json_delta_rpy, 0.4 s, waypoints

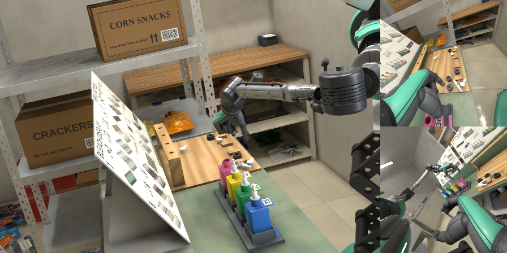R 197 -6 183, -59 80 -1, 80 59 -1, 51, tips 15 14 124, 24 80 126, 6 80 125, -10 40 66, -21 39 60. L 462 237 172, -18 -23 -96, -80 60 1, 33, tips 15 -14 124, 15 -79 125, 7 -44 74, -10 -40 66, -22 -40 59. Base. Camera 68 1492 707, 38 -86 -34, -92 -34 -17

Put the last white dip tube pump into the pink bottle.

{"right": {"position": {"x": 0.3, "y": 0.0, "z": -0.1}, "thumb": {"thumb_x": 0.3, "thumb_y": -0.4, "thumb_z": 0.0}, "index": {"index_x": 0.0, "index_y": 0.2, "index_z": 0.0}, "middle": {"middle_x": -0.5, "middle_y": -0.5, "middle_z": 0.0}, "ring": {"ring_x": -0.1, "ring_y": 0.2, "ring_z": 0.0}, "little": {"little_x": 0.1, "little_y": 0.3, "little_z": 0.2}}, "left": {"position": {"x": 4.6, "y": -101.6, "z": -110.8}, "rotation": {"roll": 13.2, "pitch": -10.5, "yaw": 2.4}, "thumb": {"thumb_x": 0.1, "thumb_y": 0.7, "thumb_z": 0.0}, "middle": {"middle_x": 0.0, "middle_y": -0.3, "middle_z": -0.7}, "ring": {"ring_x": 0.0, "ring_y": -0.2, "ring_z": 0.1}, "little": {"little_x": 1.0, "little_y": 1.0, "little_z": 0.9}}}
